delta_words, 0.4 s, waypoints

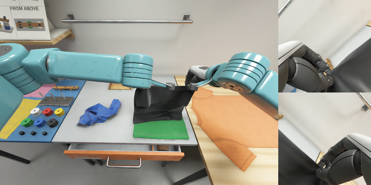R 212 306 342, 1 98 21, 1 -21 98, 0, tips 16 42 123, 20 56 125, 4 53 124. L 13 306 344, 0 98 21, -1 21 -98, 0, tips 15 -42 123, 22 -55 125, 4 -55 124. Base. Head 0 45. Camera 1292, 0 71 71, 100 0 0

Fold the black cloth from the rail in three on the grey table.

R right 1 down 1 away 24 tipaway 0 open 1t501512496i500491497m500498499 L down 1 away 24 tipaway 0t502489496i499508497m500503499 E500500
